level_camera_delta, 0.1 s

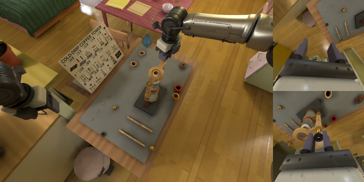R 132 481 424, 0 100 0, 76 0 65, 26. L -301 421 143, 0 100 0, 96 0 28, 61. Base. Head -15 63. Camera 837, 0 89 45, 100 0 0

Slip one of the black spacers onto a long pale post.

R499505501500500500494 L500500500 B500500500 E501500
